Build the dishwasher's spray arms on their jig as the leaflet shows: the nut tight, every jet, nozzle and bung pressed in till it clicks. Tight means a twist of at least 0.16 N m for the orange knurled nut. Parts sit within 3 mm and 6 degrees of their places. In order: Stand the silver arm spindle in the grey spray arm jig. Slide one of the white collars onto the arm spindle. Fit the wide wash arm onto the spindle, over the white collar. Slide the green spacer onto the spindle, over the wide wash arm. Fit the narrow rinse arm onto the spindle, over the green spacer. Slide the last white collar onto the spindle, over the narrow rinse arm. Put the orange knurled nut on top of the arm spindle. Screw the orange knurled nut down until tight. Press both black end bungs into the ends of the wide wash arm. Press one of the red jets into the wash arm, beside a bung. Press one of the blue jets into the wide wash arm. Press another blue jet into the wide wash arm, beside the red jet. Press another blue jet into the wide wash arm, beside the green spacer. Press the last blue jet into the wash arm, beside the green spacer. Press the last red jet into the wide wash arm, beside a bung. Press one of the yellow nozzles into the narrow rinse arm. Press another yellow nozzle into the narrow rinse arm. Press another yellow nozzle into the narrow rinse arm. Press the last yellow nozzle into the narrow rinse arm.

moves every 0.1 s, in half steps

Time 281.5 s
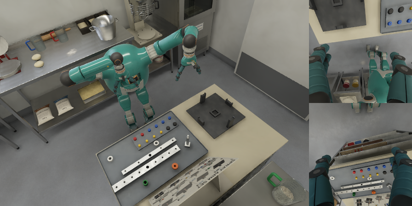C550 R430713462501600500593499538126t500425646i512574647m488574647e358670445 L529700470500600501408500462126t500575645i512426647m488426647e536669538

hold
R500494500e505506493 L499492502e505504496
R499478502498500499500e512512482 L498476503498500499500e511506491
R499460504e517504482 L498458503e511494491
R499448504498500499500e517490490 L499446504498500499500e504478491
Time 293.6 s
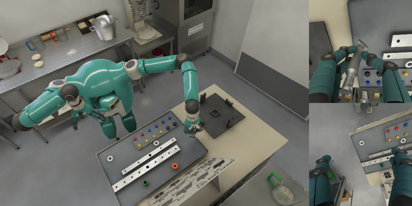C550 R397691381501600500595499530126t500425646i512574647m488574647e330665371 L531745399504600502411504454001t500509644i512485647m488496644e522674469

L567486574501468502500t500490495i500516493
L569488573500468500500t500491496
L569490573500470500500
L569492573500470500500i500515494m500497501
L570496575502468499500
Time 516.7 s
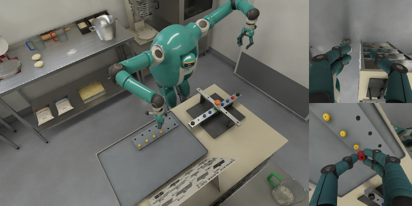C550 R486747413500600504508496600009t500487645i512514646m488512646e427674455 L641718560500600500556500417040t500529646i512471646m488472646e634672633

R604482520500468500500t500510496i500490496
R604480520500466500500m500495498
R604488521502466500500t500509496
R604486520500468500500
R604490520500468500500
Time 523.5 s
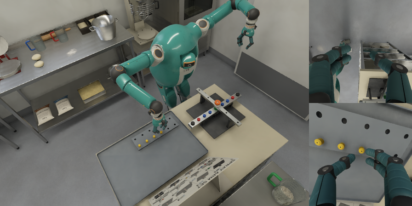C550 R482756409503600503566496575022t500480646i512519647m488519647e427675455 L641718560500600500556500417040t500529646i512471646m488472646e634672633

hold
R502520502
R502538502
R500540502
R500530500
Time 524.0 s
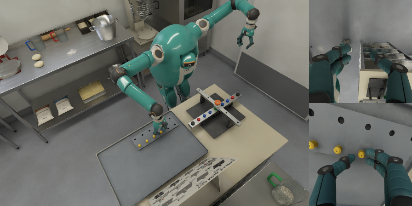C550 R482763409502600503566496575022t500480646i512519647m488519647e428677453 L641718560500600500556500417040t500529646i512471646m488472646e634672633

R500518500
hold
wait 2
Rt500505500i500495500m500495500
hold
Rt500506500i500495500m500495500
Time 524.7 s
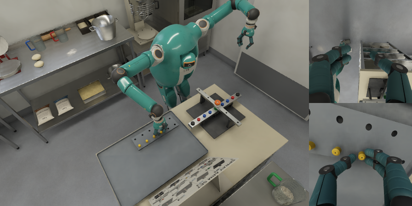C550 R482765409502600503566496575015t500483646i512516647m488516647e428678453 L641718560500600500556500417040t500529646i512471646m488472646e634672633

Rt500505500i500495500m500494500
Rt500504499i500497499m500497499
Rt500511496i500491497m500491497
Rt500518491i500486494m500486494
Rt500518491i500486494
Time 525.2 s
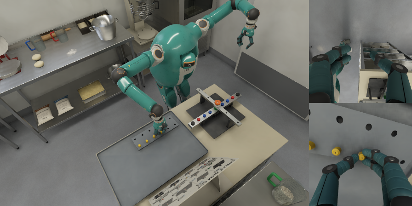C550 R482765409502600503566496575005t500489645i512512646m488510646e428678453 L641718560500600500556500417040t500529646i512471646m488472646e634672633

Rt500516492
Rt500514494i500488495m500489496
Rt500513494m500490496
Rt500512494
Rt500512495i500489496m500491496
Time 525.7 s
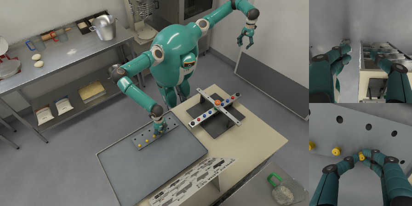C550 R482765409502600503566496575004t500489645i512511646m488510646e428678453 L641718560500600500556500417040t500529646i512471646m488472646e634672633

R502484502t500511495i500490496
R505454505
R520438519500502500500t500510495m500492497
R545442544500506500500
R565458563500508500500i500491496m500493497
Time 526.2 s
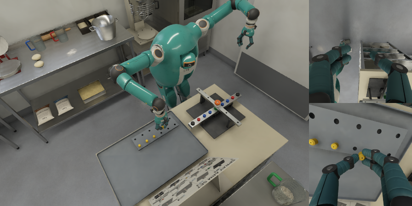C550 R487753414503600503567496574005t500489645i512511646m488510646e427675455 L641718560500600500556500417040t500529646i512471646m488472646e634672633

R574470570500508500500
R577476572502508498500
R577478572502508498500t500512495i500490496m500491497
R575478572502508500500e538512469
R575478572500510500500
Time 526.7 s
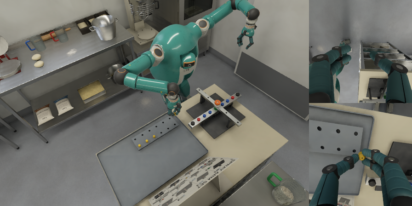C550 R508746434503600503573496568004t500489645i512511646m488510646e434677449 L641718560500600500556500417040t500529646i512471646m488472646e634672633

R577478572500510498500
R577478572502508498500
R577478572502508500500
R577478572500508500500t500510496i500491497m500493497
R577478572500508498500e593508470
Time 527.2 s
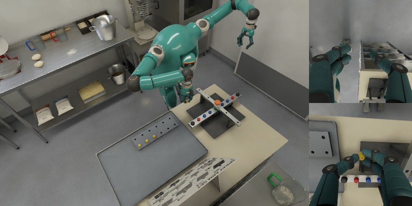C550 R529740454504600503578495562005t500489645i512511646m488510646e453683438 L641718560500600500556500417040t500529646i512471646m488472646e634672633

R575478572502510498500
R575480572502510500500t500509496i500492497
R577486572500508500500m500494497
R568494563500508498500t500508496i500493497
R548506547t500508497m500495498
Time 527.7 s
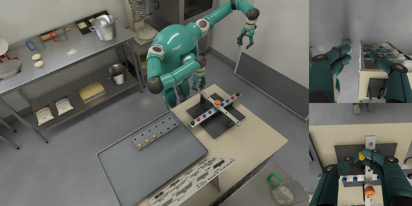C550 R549735474504600503583495556005t500489645i512511646m488510646e482684434 L642718560500600500556500417040t500529646i512471646m488472646e634672633

R527510528500504498500m500494498
R511506509t500510496i500491497
Rm500493497
R500500500i500492497
Rt500509496
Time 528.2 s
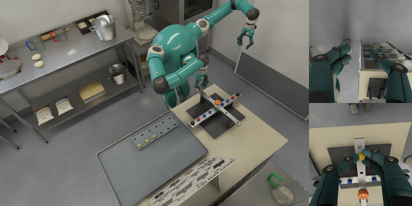C550 R553737478505600503584494554005t500489645i512511646m488510646e488685435 L641718560500600500556500417040t500529646i512471646m488472646e634672633

R495502505502500500500t500508497i500493497m500494498
R489506511504500499500m500495498
R486510512
R491510507
R498510504t500508497
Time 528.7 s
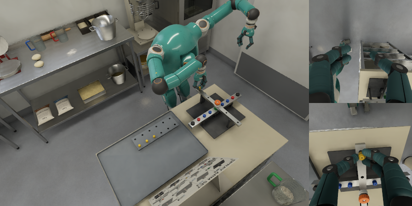C550 R551739480506600505584493554005t500488645i512511646m488510646e486686435 L641718560500600500556500417040t500529646i512471646m488472646e634672633

R500510500t500507497
R500510500
R500510500i500494498
R500508500
hold
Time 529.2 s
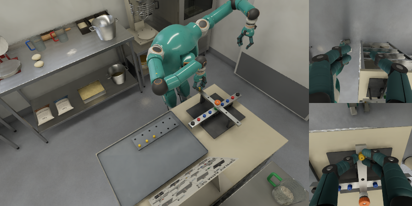C550 R551740480506600505584493554005t500488645i512511646m488510646e486688434 L641718560500600500556500417040t500529646i512471646m488472646e634672633

R500506500t500509496i500493497
hold
Rm500494498
Rt500510496i500491497
Rt500511495m500492497
R498508500i500490496
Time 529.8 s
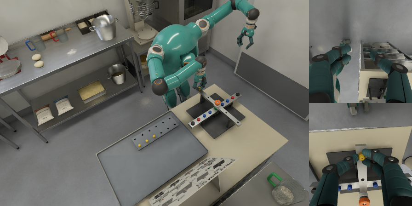C550 R551741480506600505584492554004t500489645i512511646m488510646e486688434 L641718560500600500556500417040t500529646i512471646m488472646e634672633

R498514500
R500516500
R500518500t500511495m500492497
R500518500t500512495i500489496m500491497
R500516500t500513494m500490496
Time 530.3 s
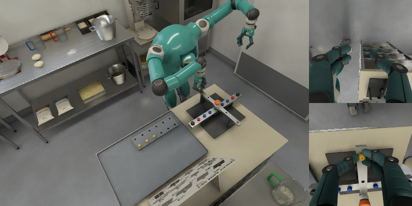C550 R551743480506600505584492554004t500489644i512511646m488510646e486689434 L641718560500600500556500417040t500529646i512471646m488472646e634672633

Rt500514494i500488495
hold
R498508500
R498500500e500492500
R498494500
R500490500
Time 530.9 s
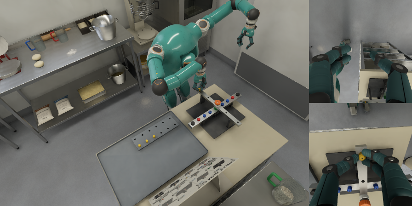C550 R551742480505600505584493554004t500489645i512511646m488510646e486688434 L642718560500600500556500417040t500529646i512471646m488472646e634672633

R500490500
Rt500513494
Ri500489495m500491496
Rt500512495i500490496
Rt500511495m500492497
R500500500t500506497i500495498m500496498
R500502500t500501500i500499500m500499500
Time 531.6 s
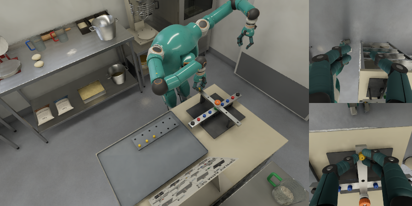C550 R551741480505600505584493554005t500489645i512511646m488510646e486687434 L641718560500600500556500417040t500529646i512471646m488472646e634672633

R500504500t500499500i500501500m500501500
Rt500497500i500503500m500503500
Rt500496499i500504499m500504499
Rt500493500i500506500m500507500
R497486496i500506500m500507500
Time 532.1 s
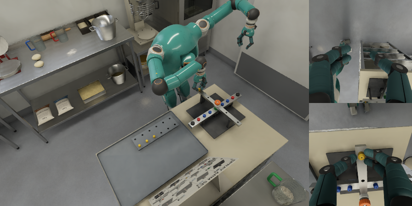C550 R551741480505600505584493554016t500483645i512517646m488516646e486688434 L641718560500600500556500417040t500529646i512471646m488472646e634672633

R490458487i500504501m500505501
R474456464
R454478436
R440500418500500502500t500499500
R435512413
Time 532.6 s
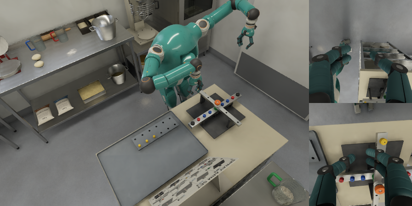C550 R540735464505600505584493554022t500480645i512520647m488520647e470683435 L641718560500600500556500417040t500529646i512471646m488472646e634672633

R432516417
R429518424
R422520429500498502500
R418520431
R418518431
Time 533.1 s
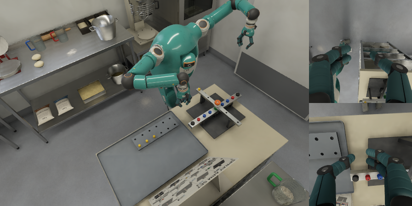C550 R519740444505600505583493555023t500480645i512520647m488520647e443681443 L641718560500600500556500417040t500529646i512471646m488472646e633672633

R418518433498500502500
R418518433
R418518433
R418518433
R418520433
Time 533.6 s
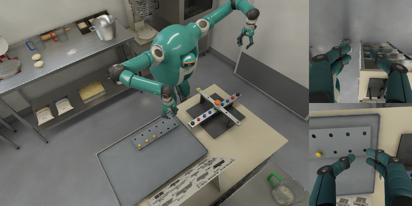C550 R496746425504600504584494555023t500480645i512520647m488520647e428674454 L641718560500600500556500417040t500529646i512471646m488472646e634672633

R418520433
R418518433
R416518433498498502500
R418518433
R418518433
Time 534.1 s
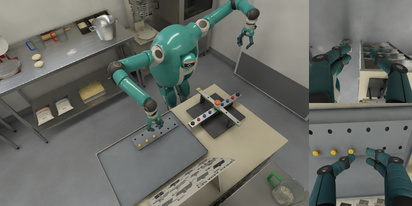C550 R473751406504600503583495555023t500480645i512520647m488520647e424671459 L641718560500600500556500417040t500529646i512471646m488472646e634672633

R420518433
R429522442
R449524459
R471520476
hold
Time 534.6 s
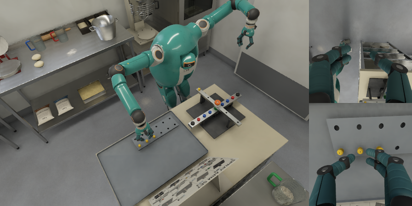C550 R459756394504600503583495555023t500480645i512520647m488520647e425674457 L641718560500600500556500417040t500529646i512471646m488472646e634672633

hold
hold
hold
R500520498
R500538498
